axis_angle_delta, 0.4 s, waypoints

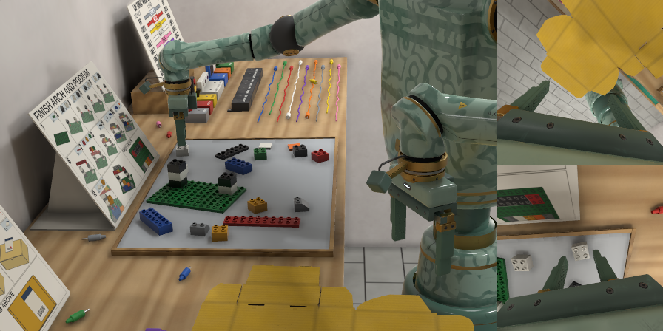R 411 -639 58, 1 0 -100, -32 -95 0, 48. L 318 320 168, 0 0 -100, -1 -100 0, 110. Base. Camera 905 1207 736, -32 -87 -37, -93 36 -6

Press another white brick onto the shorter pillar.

right position: 0.0 -0.1 -2.7; rotation: 0.06 0.08 -0.99 0.5
left position: 0.0 0.0 0.0
base: 0.0 0.0 0.0
